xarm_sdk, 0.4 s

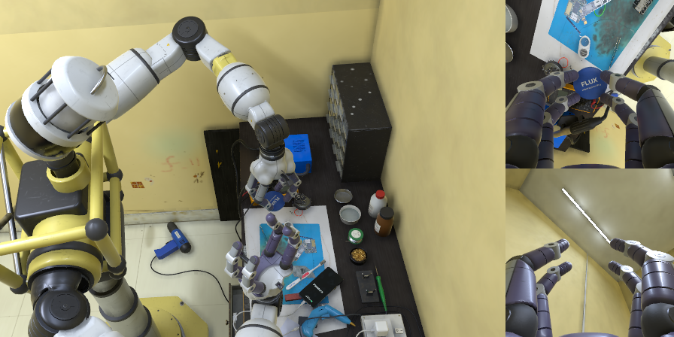R 540 -300 501, 0 0 100, -85 -53 0, 90, tips 29 -58 235, 29 58 234, -29 58 235, -29 -58 234. L 660 108 137, 0 1 -100, -95 -31 0, 46, tips 30 35 234, 29 -37 235, -29 -36 234, -29 38 235. Camera 437 -926 1488, 10 66 -75, 98 -21 -6
right.set_servo_cartesian([540.5, -300.4, 500.9, 0.1, 0.0, 122.3])
right.set_gripper_position(378)
right.move_thumb(29.3, -57.8, 234.5)
right.move_index(29.5, 57.6, 234.4)
right.move_middle(-29.5, 57.5, 234.5)
right.move_ring(-29.5, -57.5, 234.5)
left.set_servo_cartesian([660.4, 107.5, 136.9, 179.8, 0.4, -71.8])
left.set_gripper_position(195)
left.move_thumb(30.1, 34.5, 234.1)
left.move_index(29.5, -37.3, 235.0)
left.move_middle(-29.5, -35.6, 233.9)
left.move_ring(-29.5, 38.3, 234.8)

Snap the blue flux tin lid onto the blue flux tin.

right.set_servo_cartesian([540.6, -300.4, 500.7, 0.1, 0.0, 122.3])
right.set_gripper_position(380)
right.move_thumb(29.3, -57.3, 234.6)
right.move_index(29.5, 57.3, 234.5)
right.move_middle(-29.5, 57.5, 234.4)
right.move_ring(-29.5, -57.4, 234.5)
left.set_servo_cartesian([661.7, 110.0, 59.1, 180.1, -0.2, -68.8])
left.set_gripper_position(130)
left.move_thumb(29.1, 23.6, 230.8)
left.move_index(29.5, -20.0, 229.8)
left.move_middle(-29.5, -20.3, 229.6)
left.move_ring(-29.5, 21.0, 230.1)
